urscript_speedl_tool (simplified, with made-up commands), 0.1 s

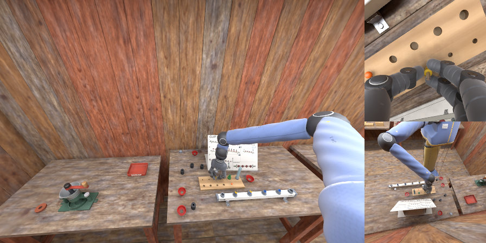R 260 831 598, 1 100 0, -85 1 53, 2, tips 0 -13 177, 15 12 178, -15 11 178. Base. Camera 881, 0 50 87, 100 0 0

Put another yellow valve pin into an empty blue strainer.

speedl(in_tool([-0.002, -0.056, -0.096, 0.00, 0.00, 0.00]), a=5)
rq_move(255)
set_thumb([0.000, 0.000, 0.000])
set_index([0.000, 0.000, 0.000])
set_middle([0.000, 0.000, 0.000])
set_base([0.000, 0.000, 0.00])
